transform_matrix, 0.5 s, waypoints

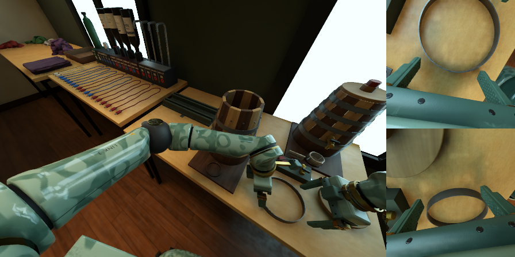R 406 -322 32, 4 31 -95, -99 10 -1, 107. L 423 -175 32, -4 -32 -95, -100 9 1, 107. Base. Head 15 45. Camera 188 20 515, 68 18 -71, 25 -97 0
right matrix: -0.093 -0.995 0.041 0.406 -0.946 0.101 0.309 -0.322 -0.312 -0.010 -0.950 0.032; gripper: 0.107
left matrix: -0.078 -0.996 -0.037 0.423 -0.944 0.085 -0.319 -0.175 0.321 0.010 -0.947 0.032; gripper: 0.107
base: 0.000 0.000 0.000
head: 0.256 0.788

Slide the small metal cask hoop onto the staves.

right matrix: -0.091 -0.995 0.045 0.406 -0.946 0.101 0.308 -0.305 -0.311 -0.014 -0.950 0.016
left matrix: -0.076 -0.996 -0.041 0.418 -0.944 0.085 -0.320 -0.188 0.322 0.014 -0.947 0.015
